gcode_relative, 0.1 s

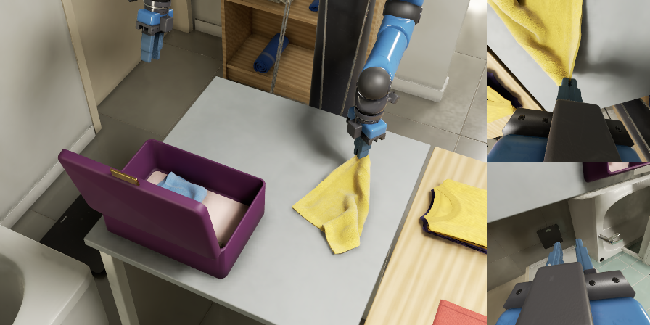R 437 -325 212, 38 0 -92, 92 0 38, 28. L 363 258 81, 0 1 -100, -53 -85 -1, 4. Base. Camera 1448 541 1225, -58 -34 -74, -50 87 0

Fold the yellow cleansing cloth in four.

T2 G91 G1 X-8.5 Y-8.8 Z0.2 A-0.3 B0.0 C1.7 S4.0
